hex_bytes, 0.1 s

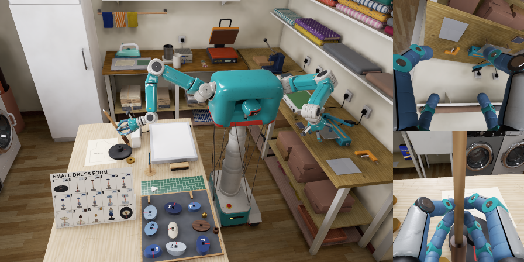R -421 1042 1387, -92 38 -8, 21 65 73, 12, tips 0 -12 121, 14 0 122, 0 14 122, -12 0 122. L 681 882 1216, 55 77 33, -83 44 34, 84, tips 0 48 123, 49 0 123, 0 -49 123, -49 0 123. Base. Camera 1257, 2 60 80, 100 -4 0

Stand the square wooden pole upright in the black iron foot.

83C84C83389A8A6808FFE800800800800800800800800800800800800800800800800800800546800800800800800800800800800800800800800800800
